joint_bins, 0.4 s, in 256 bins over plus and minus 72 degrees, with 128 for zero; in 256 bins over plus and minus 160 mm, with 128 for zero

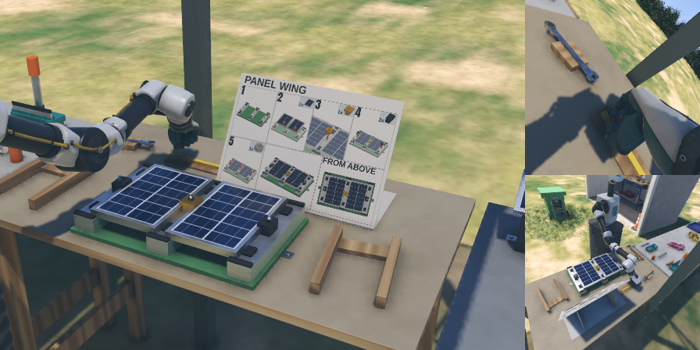R joints 51 18 50 27 -66 -26, 665 -370 13, 0 0 -100, 97 23 0, 2, tips 18 33 107, 19 58 109, 6 43 74, -10 40 66, -21 39 60. Torso joints 340. Base. Camera -879 -897 811, 87 16 -47, 19 -98 2

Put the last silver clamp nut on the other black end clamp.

128 128 132 128 124 130 0 128 129 126 128 126 126 128 128 126 128 128 126 128 128 125 128 128 128 128
